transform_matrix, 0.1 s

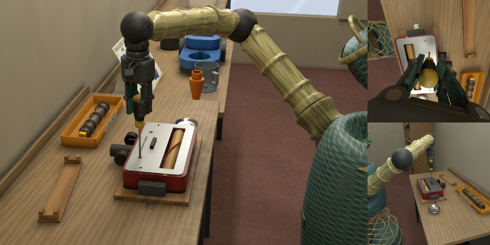R 681 -115 202, 0 0 -100, 92 -40 0, 31. Camera 432 1051 744, 9 -89 -44, -99 -11 2
matrix: 0.402 0.916 -0.002 0.681 0.916 -0.402 0.004 -0.115 0.003 -0.003 -1.000 0.202; gripper: 0.031

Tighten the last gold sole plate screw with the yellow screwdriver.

matrix: 0.774 0.633 0.000 0.681 0.633 -0.774 0.004 -0.115 0.003 -0.004 -1.000 0.200; gripper: 0.021
